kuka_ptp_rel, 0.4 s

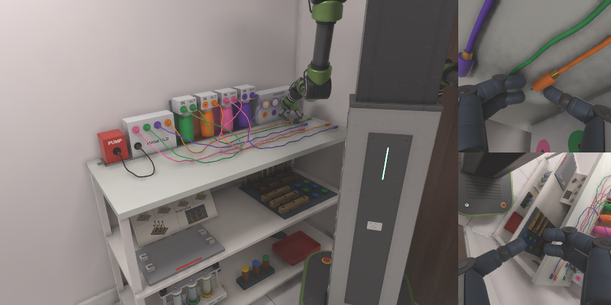R joints -19 -43 140 0 -99 -81, 169 -96 150, -13 63 -77, -11 76 64, 22, tips 0 -20 129, 12 19 131, -12 19 130. L joints 15 7 77 -35 -61 -94, 554 388 5, 27 -7 -96, 10 99 -4, 22, tips 0 20 130, 12 -19 131, -12 -19 130. Torso joints 758. Base. Camera -1202 175 591, 87 29 -40, 30 -95 -4

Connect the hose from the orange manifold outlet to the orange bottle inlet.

R: GRIP(21.7)
L: PTP_REL {A1 3.58, A2 -2.70, A3 3.23, A4 11.05, A5 8.61, A6 -21.78}
L: GRIP(22.2)
